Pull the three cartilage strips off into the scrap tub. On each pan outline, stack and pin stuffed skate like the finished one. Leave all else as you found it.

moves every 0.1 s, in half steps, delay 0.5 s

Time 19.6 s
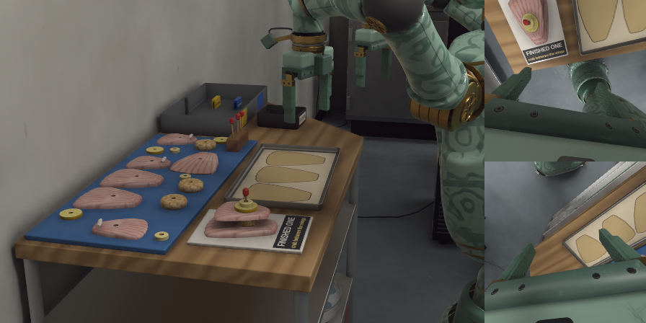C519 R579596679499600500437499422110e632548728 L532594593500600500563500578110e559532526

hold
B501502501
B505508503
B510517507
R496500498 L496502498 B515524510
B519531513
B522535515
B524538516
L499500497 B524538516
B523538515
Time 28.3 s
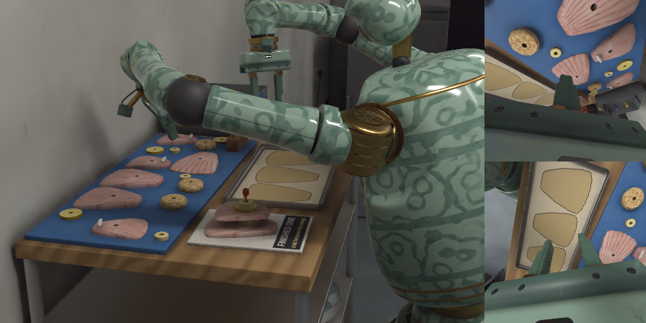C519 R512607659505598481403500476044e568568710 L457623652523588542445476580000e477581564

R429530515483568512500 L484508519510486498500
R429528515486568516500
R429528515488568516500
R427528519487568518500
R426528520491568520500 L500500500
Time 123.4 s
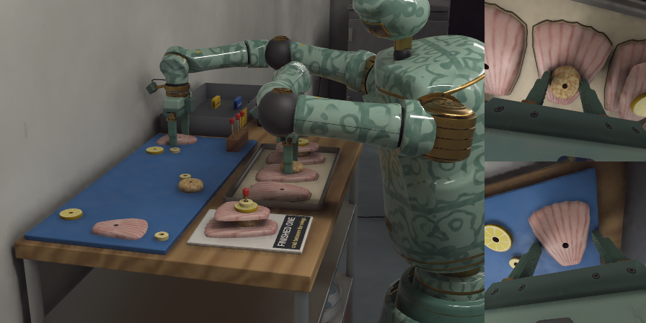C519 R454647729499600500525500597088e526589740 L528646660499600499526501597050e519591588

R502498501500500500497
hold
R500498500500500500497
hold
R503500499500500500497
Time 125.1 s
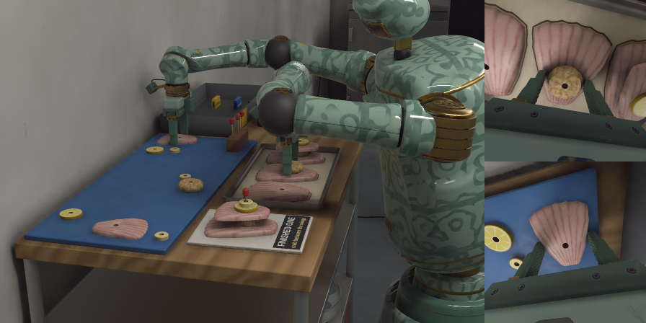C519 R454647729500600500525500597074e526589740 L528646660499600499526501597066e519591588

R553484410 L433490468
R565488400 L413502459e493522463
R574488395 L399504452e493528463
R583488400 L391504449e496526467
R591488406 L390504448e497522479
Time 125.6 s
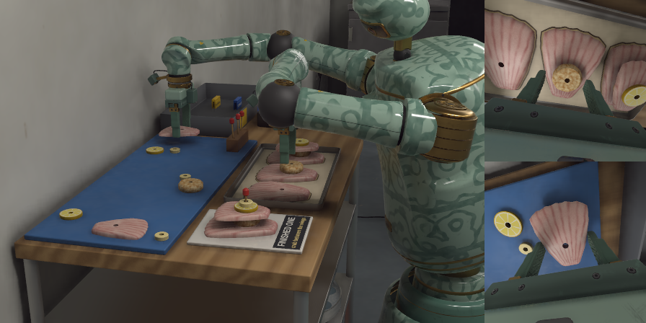C519 R457640724499600500525500597073e528585741 L525638659499600499526501597066e520586587

R598488414 L391504449e498520486
R606492422 L391504449e499518497
R610492426 L399504452
R612492431498498499500 L417502461
R614492432 L439502471
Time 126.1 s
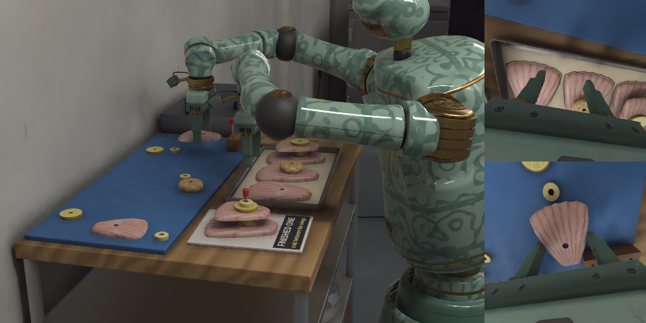C519 R474637699499600501524500597073e531583744 L501637648500600499526501597066e518590578

R611492433 L458502480
R602494440 L480500491
R590494445
R568496459
R547498471
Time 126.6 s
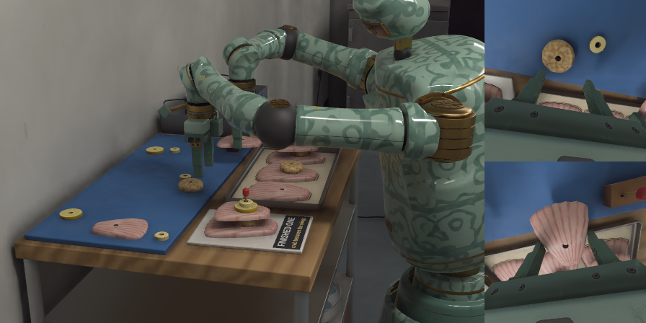C519 R501634678498600500524500597073e530582744 L475638635500600499526501597066e518594578

R525498485
hold
hold
hold
R499518497 L499518502
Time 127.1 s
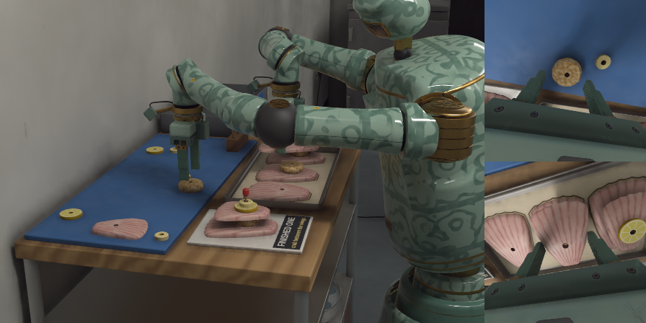C519 R525633663498600500524500597073e524582735 L469638632499600499526501597066e518594580

R498536495 L497536505
R497542496 L500542504501500498500
R499534497 L501534503
R501518498 L502520501
hold
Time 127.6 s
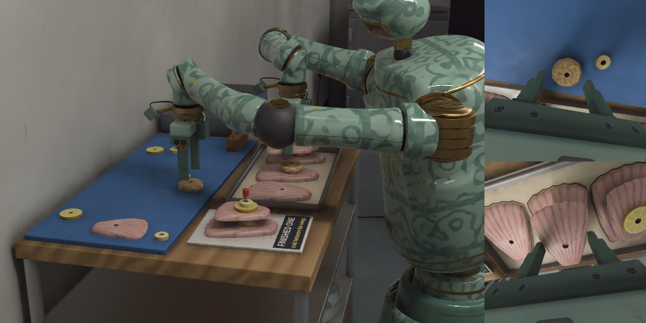C519 R528633661499600499524501597073e523582733 L469639632499600499526501597066e518594580

R502500501
hold
R500500500500500500511 L503500499500500500497
R501498498 L503500499500500500496
hold
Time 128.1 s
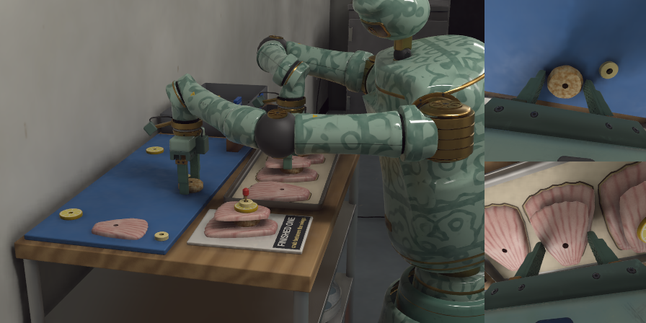C519 R527642660500600500524500597073e521587732 L469647633500600499526501597066e518600581

L500498500500500500497
hold
L502498501500500500497
hold
L501498498500500500497
hold
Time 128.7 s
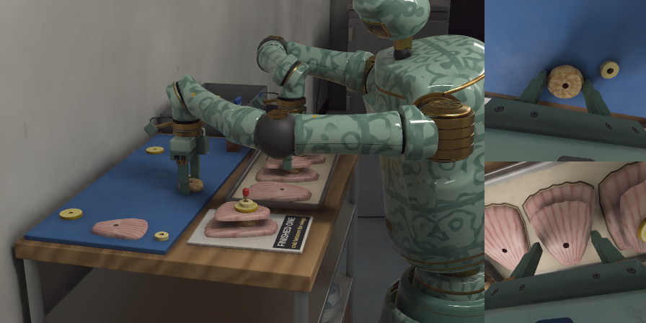C519 R528642660500600500524500597084e521588732 L469647633500600499526501597059e518600581

hold
L502498501
hold
L502498501500500500497
L502498501500500500496
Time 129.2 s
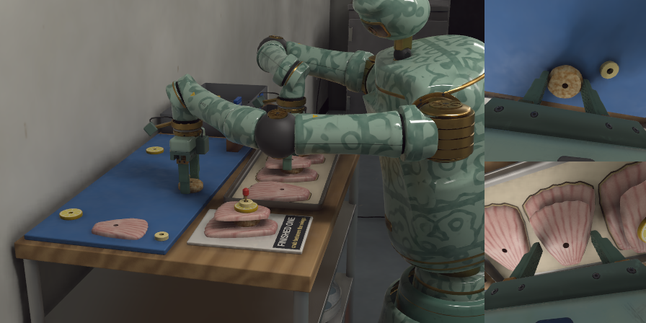C519 R528642660499600500524500597084e521588732 L469647633500600499526501597055e518600581

L502498501499500502509
L500498500499500502497
hold
hold
hold
hold
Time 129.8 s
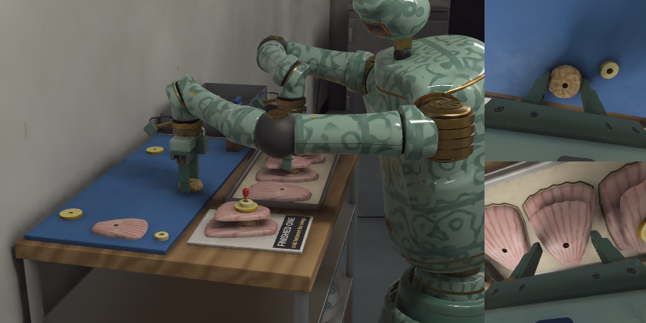C519 R528642660500600500524500597084e521588732 L469647633500600499526501597051e518600581

R502480501 L503482499500500500496
R499462502 L507466499500500500509
R487458509500502500500 L525458499500500500497
R467466518501504503497 L544464496500500500496
R442482530501506503500 L565476493
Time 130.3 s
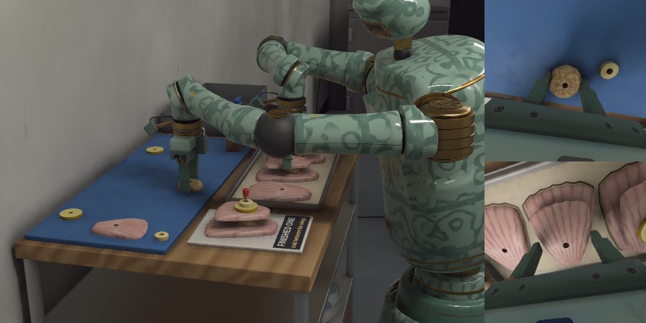C519 R528642660500600500524500597084e521588732 L469647633500600499526501597050e518600581

R431496534503506504500 L574486493501500498497
R456502523 L549496494
L520498496501500498497
R500500500499500502497
L502498501500500500497
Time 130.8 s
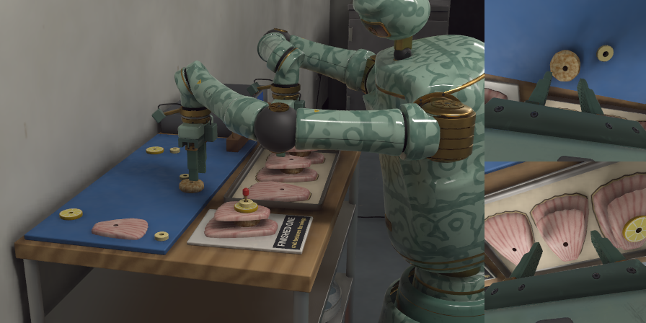C519 R523634663499600500526501597084e523583734 L475639633499600499526501597045e518595577

R500498500500500500497
L502500501498500499497
R503498499500500500497
R503500499 L502498501500500500497
R502500501500500500497
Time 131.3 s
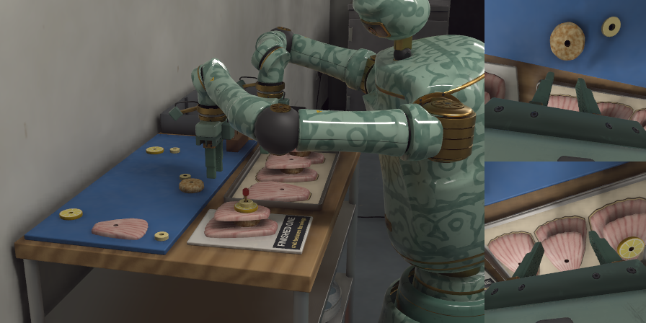C519 R515634667498600500528501596078e526583738 L483638632500600500526501597036e518594569

L501498498500500500497
R500498500500500500497
L502498501500500500497
R502500501500500500497
R502500501 L502498501500500500497
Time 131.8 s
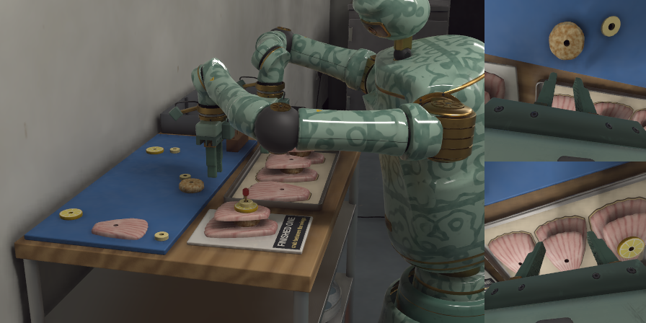C519 R515634667498600500528500596069e526583738 L483638632500600499526501597030e518594569

R502500501500500500497
L500500500500500500497
R503498499500500500497
L502500501500500500497
L503498499
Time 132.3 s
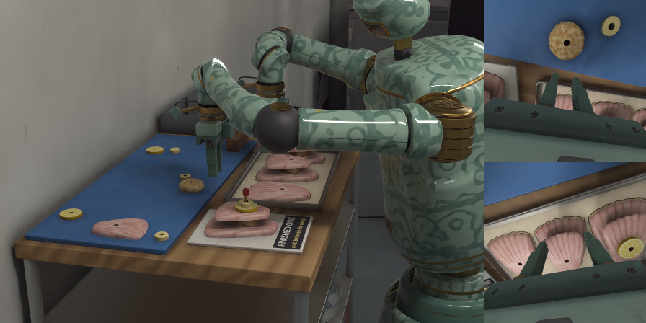C519 R515634667498600500528500596063e526583738 L483638632500600499526501597021e518593569

L503498499500500500497
L501498498500500500540
L500498500500500500540
L500498500500500500540
L502498501500500500513
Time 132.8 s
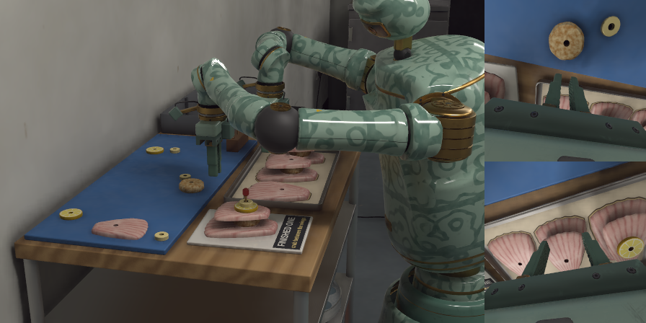C519 R515634667498600500528500596057e526583738 L483638632500600499526501597015e518593570

hold
hold
hold
hold
hold
hold
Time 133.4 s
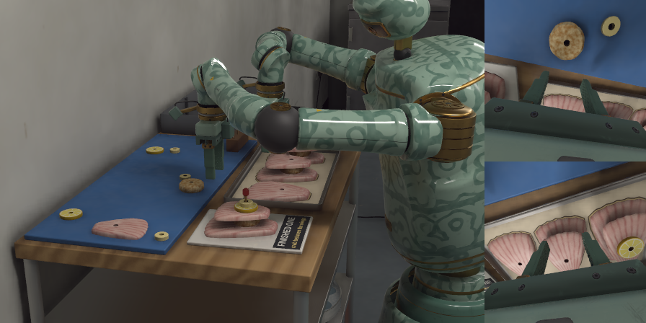C519 R515634667498600500528500596057e526583738 L483638632500600499526501597055e518593570

R500490518500500500503 L487500500
R499480539 L468500503501500503500
R498470561 L451500506
R498464570 L445498505
R497466563 L452498504
R499476544 L465500503
R501488522 L482500500
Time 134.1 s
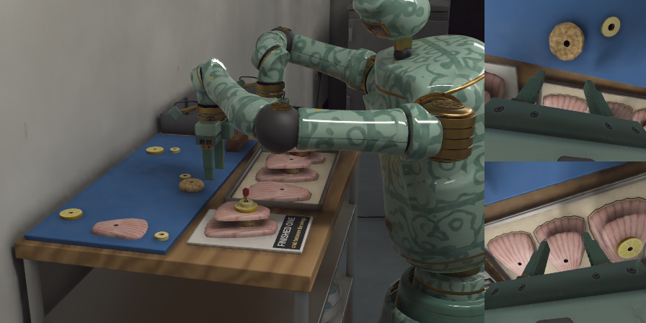C519 R515633668498600500528500596058e527582739 L482638632500600499526501597067e518593570

hold
L500498500
hold
hold
L503518499
